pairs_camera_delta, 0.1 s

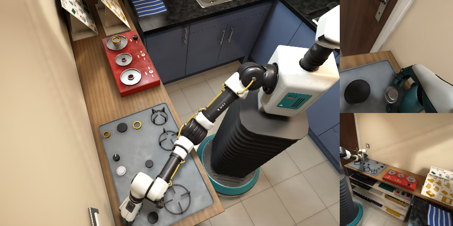R -155 453 921, 1 48 88, -57 72 -39, 47, tips 15 16 124, 24 78 125, 6 77 125, -10 40 66, -22 39 59. Base. Camera 1975, 0 -49 -87

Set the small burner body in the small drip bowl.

position x=+0 y=+5 z=+9 rotation rx=+0.0 ry=-0.1 rz=+0.0 grip=-1 thumb thumb_x=+0 thumb_y=+0 thumb_z=+0 middle middle_x=+0 middle_y=-1 middle_z=+0 ring ring_x=+0 ring_y=+0 ring_z=+0 little little_x=+1 little_y=+0 little_z=+0 | base forward=+0 left=+0 turn_left=+0.0
